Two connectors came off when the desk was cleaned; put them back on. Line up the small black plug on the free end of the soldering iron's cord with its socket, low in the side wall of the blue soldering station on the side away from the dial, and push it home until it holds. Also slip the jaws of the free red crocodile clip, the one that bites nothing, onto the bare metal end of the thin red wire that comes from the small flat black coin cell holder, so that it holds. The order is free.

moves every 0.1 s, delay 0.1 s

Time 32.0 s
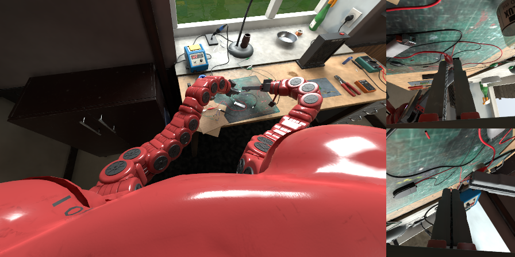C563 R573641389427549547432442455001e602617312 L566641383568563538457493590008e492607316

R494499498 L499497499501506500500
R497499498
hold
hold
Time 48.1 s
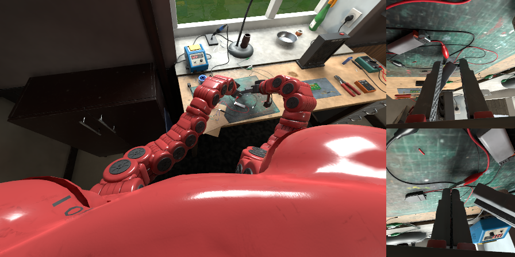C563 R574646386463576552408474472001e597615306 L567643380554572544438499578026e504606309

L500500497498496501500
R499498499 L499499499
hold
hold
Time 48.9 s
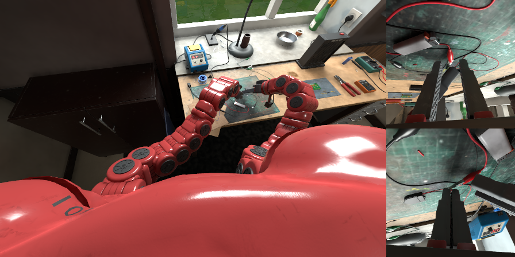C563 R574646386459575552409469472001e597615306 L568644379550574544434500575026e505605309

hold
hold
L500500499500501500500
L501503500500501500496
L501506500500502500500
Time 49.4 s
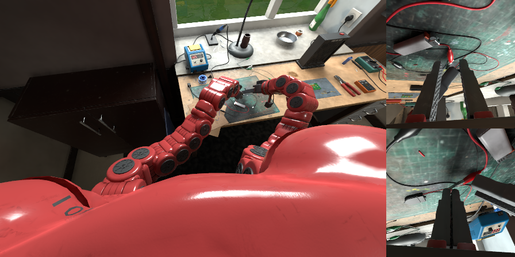C563 R574646386459575552409469472001e597615306 L568645379551574544434500575026e505605309

L501508500500502500494
L501507500500502500500
L501505500500502500500
L501502501
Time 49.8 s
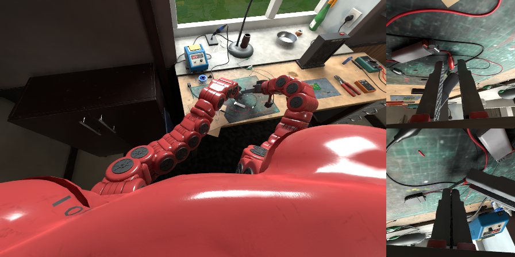C563 R574646386459575552409469472001e597615306 L569648379551575543436500577020e504606310

L501500501
L500499500
hold
hold
hold
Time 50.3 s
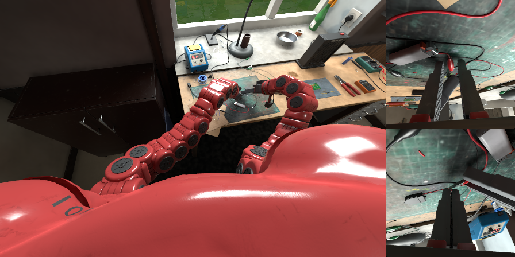C563 R574646386459575552409469472001e597615306 L569649380552574542437500577020e503606311

L500498499500500500480
hold
hold
hold
L499499499
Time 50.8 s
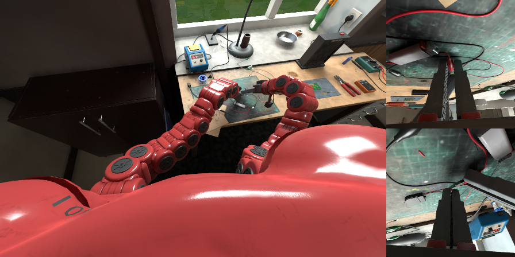C563 R574646386459575552409469472001e597615306 L569649380552575542437500577009e504606312

hold
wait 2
R499498499500497498500 L500498499500504502500
R499498499500494497500 L499497500500507504500
R498498500500493496500 L498497501500509505500
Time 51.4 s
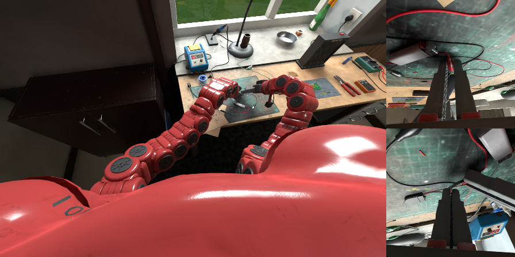C563 R574646386459576551409471470001e597615306 L569649380552575541439499579009e503605312

R498498500500493495500 L498498501500509504500
R498498499500493494500 L499497500500510505500
R498498498500492495500 L499498500499510505500
R497498498500492495500 L498497500499510505500
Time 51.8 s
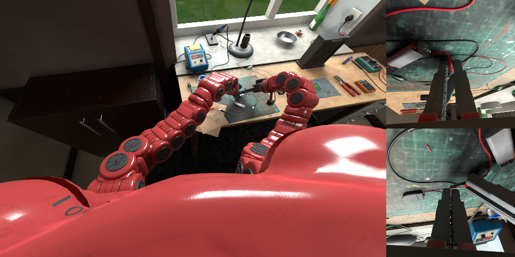C563 R574646386459579547411477461001e596613310 L569648381551579534450495586009e500596320

R497499498499492495500 L498497500499509504500
L499497500500506503500
hold
R498498499
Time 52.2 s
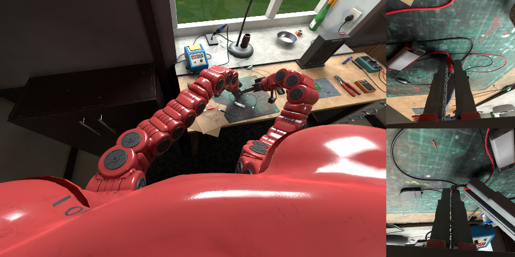C563 R574646386460581543413481455002e596611312 L568648381549582529457494590009e500591324

hold
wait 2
L501498500
R497498499
hold
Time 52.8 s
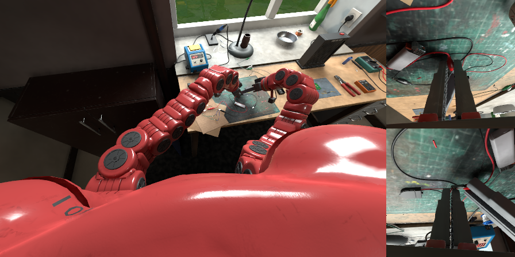C563 R574646386460581543413481455002e595611312 L568648381549582529457494590009e500591324

hold
L501498499
R498498499
R499498499 L500498499
L499498498
R500498500
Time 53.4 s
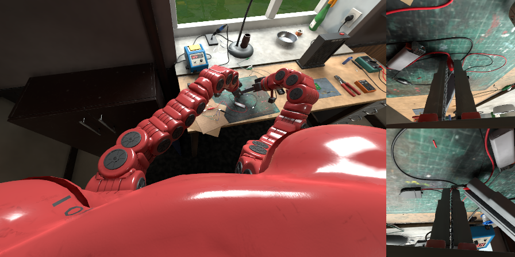C563 R574646386460581543413480455002e595611312 L568648381550582529457493590009e500591324

L498498498
R501498500
L498499498
hold
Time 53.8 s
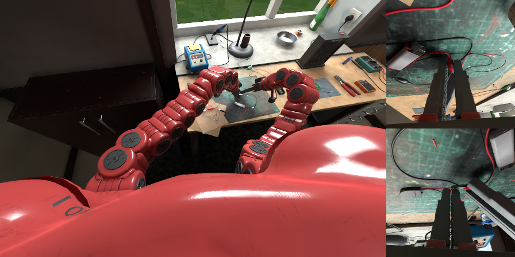C563 R574646386459581543413480455002e596611313 L568648381550581530457493590009e500592324

hold
hold
R501498500
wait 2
R501498499 L498499499
R501498498
R501498497 L498500500
R501498496 L498500501
L498499502
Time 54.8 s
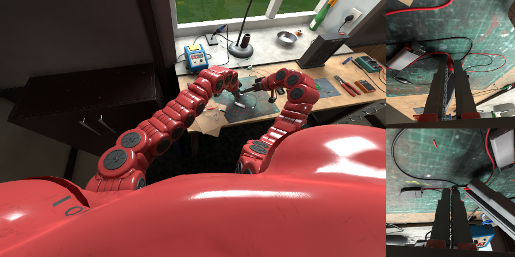C563 R574646386460581543413480455002e596611312 L568648381550581529458494591009e500592324

R500498496 L498499503
hold
hold
hold
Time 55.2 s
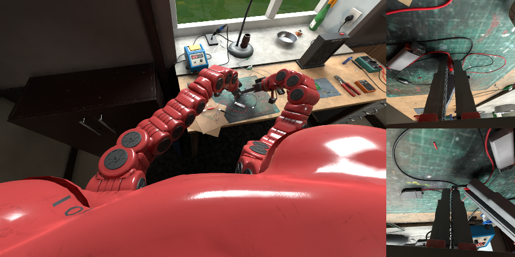C563 R574646385460581544413481455002e596612311 L568648381550582528458494591009e500591324

R499498496 L497498504
R499498495
R500498495 L497498505
R500498495
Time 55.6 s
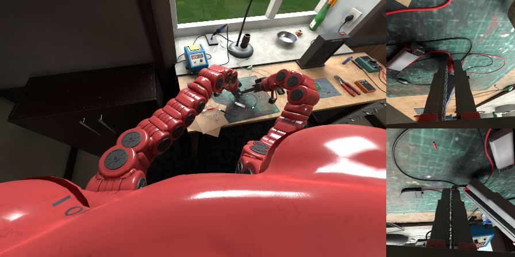C563 R574646385460580544413481455002e596612311 L568648381550582528459494591009e500591325

L498498505
L498498505501498500500
hold
R499499495
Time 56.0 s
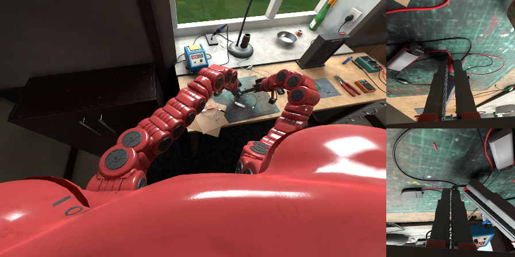C563 R574646385460580544413481455002e596612311 L568648382550582527459495591009e500590325

L497498504
hold
hold
R499499497 L498498504
L498498503
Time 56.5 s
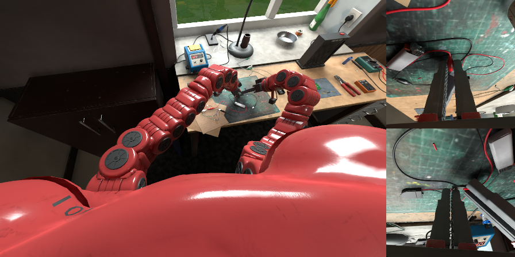C563 R574646385460580544413481455002e596612311 L568648381550582527459495591009e500591325

R499499498 L498498502
R498498499 L498497501
R499498500 L499497500
R499499500 L499497498
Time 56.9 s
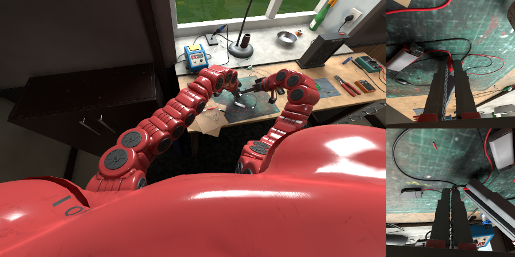C563 R574646385460581543413480455002e596611312 L568648382550582529458494590009e500591325

R499499501 L500498497
R499499501
hold
L499498497
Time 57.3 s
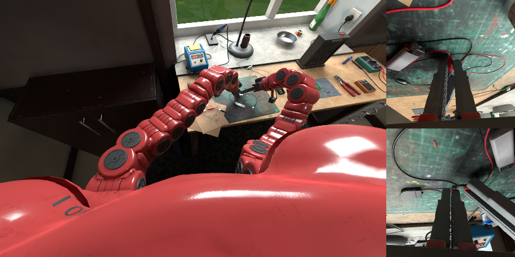C563 R574646386460581543413480455002e596611312 L568648381550582530457493590009e500591324

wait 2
L500498497
hold
R499499501 L500498496
R499498502
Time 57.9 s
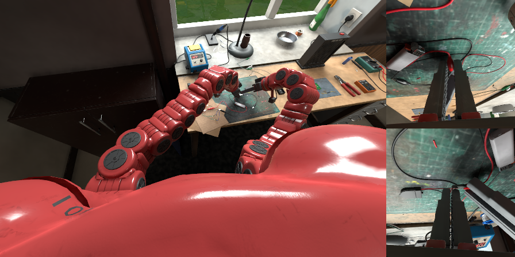C563 R574646386459581543413480455002e596611312 L568648381550582530457493590009e500591324

R499498502 L500498495
R499498502
hold
hold
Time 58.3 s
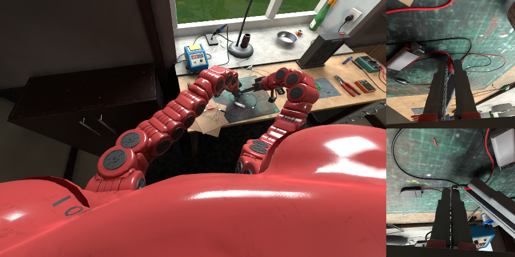C563 R574646386460581542413480455001e595611313 L568648381550581530456493590009e500592323

R499499501
L501499495
L501498495
R499499500
hold
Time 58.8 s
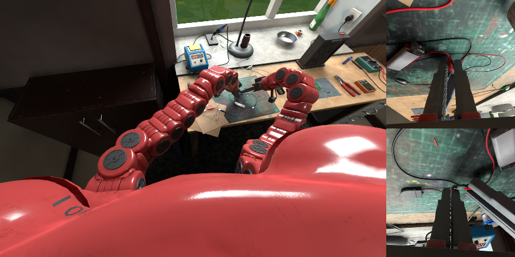C563 R574646386460581542413480455001e595611313 L568648381549582530456493590009e500592324

hold
hold
R499499500502504500500 L500498496
R500499500502508499500
R500499499502511499500 L500498497
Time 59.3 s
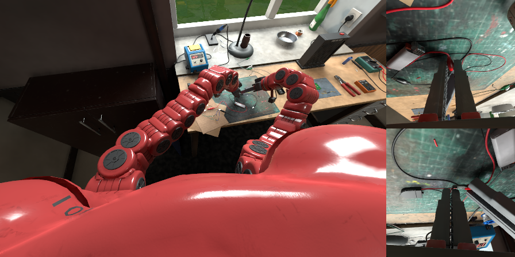C563 R574646386460581543412480456001e595611312 L568648381549582530457493590009e500592324

R500500499502511500500
R500500499502508500500 L500498497
hold
hold
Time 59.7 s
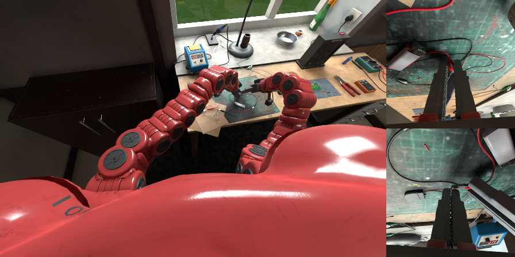C563 R574646386467580550407482469001e595613307 L568648381549582529457494590009e500591324

hold
R499499499 L499498499
R500499498 L499498500
L498498500
R500499497 L498498501
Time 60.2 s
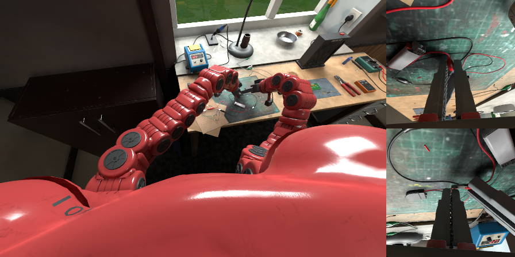C563 R575646386468580551407482469001e595613307 L568648381550582529458494590009e500591324

L498498501
R500499497 L498498502
hold
hold
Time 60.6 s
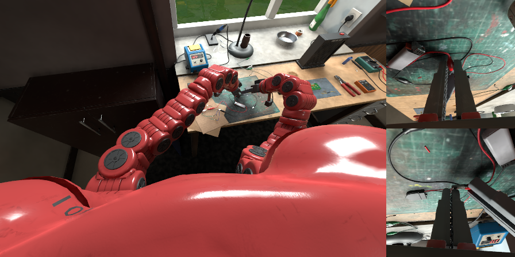C563 R575646386468580551407482469001e595614307 L568648381550582528458494591009e500591325

hold
R500498496 L497498502
L497498503
R500499495
R500499495 L497499504
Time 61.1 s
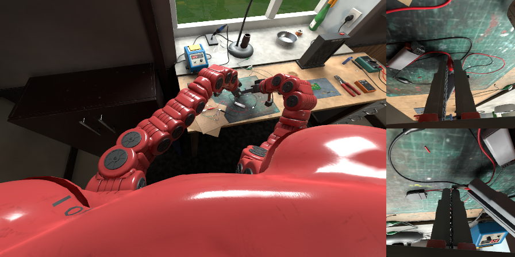C563 R575646386468580551407482469001e596614306 L568647381550582528459494591009e500591325

hold
hold
hold
R499498497497498500500 L498499502504499501500
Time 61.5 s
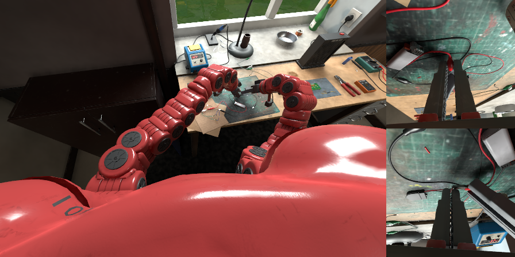C563 R575646386468579552407482469001e596614306 L568647382551582528459495591009e499591325

R499498499496497500500 L499498501507500501500e498501494
R498497500495497500500 L499497501509501500500
R497497501495497499500 L499496500509503500500
R497498500495497499500 L499496499508503500500
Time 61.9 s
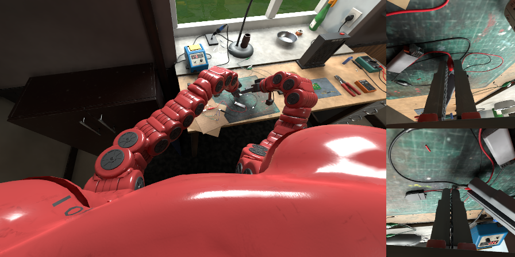C563 R575646386466581548407481467001e595612309 L568647382550580533460488591009e499591323

R498499499495497499500e495489512 L500497498507503500500
L501497499505502500500e499503496
Re497495503 Le501503499
L500500498
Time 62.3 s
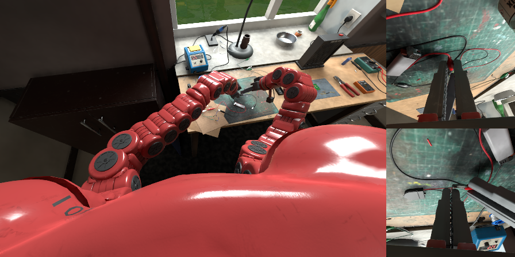C563 R574647386466584542408480465001e594610313 L567648382551577539462480590009e497593320

hold
hold
hold
R499499499 L499499499
